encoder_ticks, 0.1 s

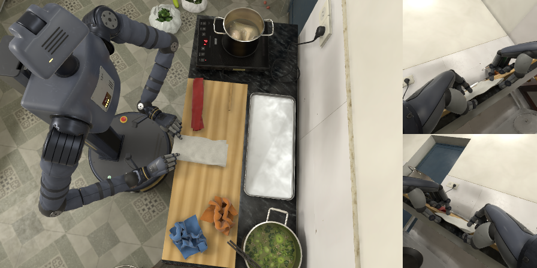R joints -27 33 -27 104 14 30 7, 360 -113 761, 67 53 -52, 50 20 84, 8, tips 15 30 124, 16 64 126, 6 43 74, -10 40 66, -22 39 59. L joints 40 25 -124 101 -75 -85 127, 357 -21 761, 70 -48 -52, -51 17 -84, 9, tips 15 -30 125, 15 -64 125, 6 -44 74, -10 -40 66, -21 -39 60. Torso joints 681. Base. Camera 507 -388 2007, -4 30 -95, 99 14 1
1737,2422,1744,3234,2213,2393,2133,8,15,30,124,16,64,126,6,43,74,-10,40,66,-22,39,59,2508,2334,634,3197,1197,1078,3496,9,15,-30,125,15,-64,125,6,-44,74,-10,-40,66,-21,-39,60,681,0,0,2048

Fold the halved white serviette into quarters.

1731,2425,1748,3241,2214,2393,2132,3,15,33,124,16,59,126,6,43,74,-10,40,66,-21,40,59,2500,2343,646,3204,1188,1087,3490,3,15,-35,125,16,-59,125,6,-43,75,-10,-41,66,-21,-39,60,681,0,0,2048
